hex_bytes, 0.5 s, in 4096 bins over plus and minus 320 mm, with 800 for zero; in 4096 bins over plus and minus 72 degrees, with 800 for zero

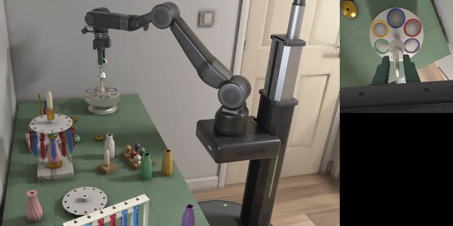R -303 606 1839, 0 100 0, 17 0 99, 24. Base. Camera 867, 2 43 90, 100 -6 0

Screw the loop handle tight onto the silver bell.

801803804800807806612800800800
